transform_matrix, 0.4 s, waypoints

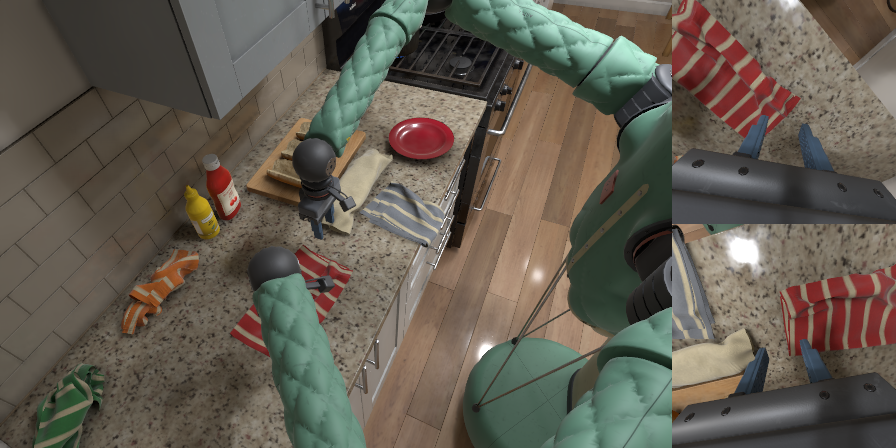R 721 90 573, 0 0 -100, 14 99 0, 44. L 700 357 574, 8 -2 -100, -37 93 -5, 44. Base. Camera 411 681 1366, 27 -58 -76, -94 -33 -8
right matrix: -0.990 0.140 0.004 0.721 0.140 0.990 0.003 0.090 -0.004 0.003 -1.000 0.573; gripper: 0.044
left matrix: -0.926 -0.370 0.082 0.700 -0.372 0.928 -0.016 0.357 -0.070 -0.045 -0.997 0.574; gripper: 0.044
base: 0.000 0.000 0.000

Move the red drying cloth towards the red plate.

right matrix: -0.988 0.149 -0.038 0.754 0.149 0.989 0.003 0.111 0.038 -0.002 -0.999 0.572; gripper: 0.063
left matrix: -0.666 -0.739 0.101 0.687 -0.745 0.667 -0.025 0.342 -0.049 -0.092 -0.995 0.573; gripper: 0.064
